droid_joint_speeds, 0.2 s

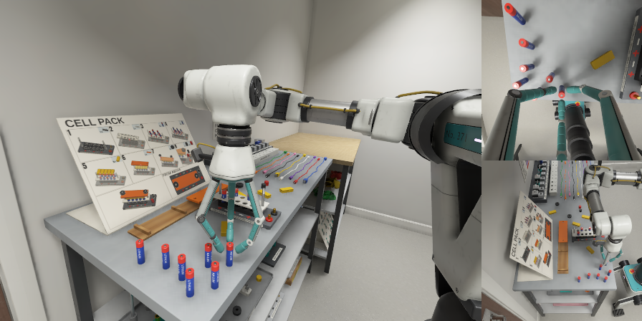R joints 100 20 -86 105 -86 94 33, 423 54 50, 0 0 -100, -60 -80 0, 25, tips 0 -19 199, 16 9 199, -17 10 199. Torso joints 258. Base. Camera 278 393 325, 35 -90 -27, -93 -37 5

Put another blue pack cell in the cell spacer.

[0.00, 0.00, 0.00, 0.00, 0.00, 0.00, 0.00, 0.90, 0.000, 0.021, 0.003, -0.021, -0.009, 0.000, 0.020, -0.011, 0.000, 0.000, 0.000, 0.000, 0.00]
